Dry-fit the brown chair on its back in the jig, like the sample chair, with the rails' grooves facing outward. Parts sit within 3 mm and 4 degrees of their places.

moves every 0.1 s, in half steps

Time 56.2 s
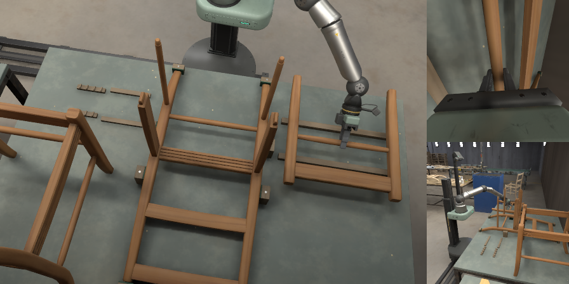C564 R629827407489570430490429430022e586743511

R501460504
R499450504
R501440506
R501428506
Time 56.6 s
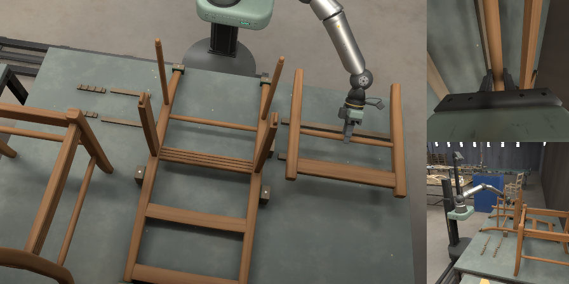C564 R629816408489571430490429430022e585736513

R501420506
R501408506
R501400508
R501392508
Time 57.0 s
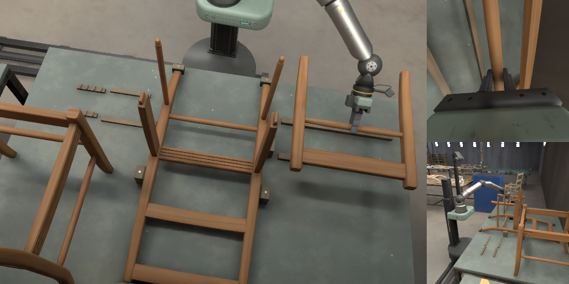C564 R629796410489571430490429430022e582724515

R501390508
R501388506
R499388506
R499388508
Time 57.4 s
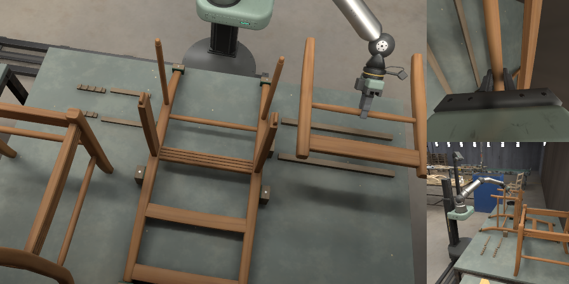C564 R629773411489571430490429430022e577713518

R501388508
R503388506
R501388506
R497390509
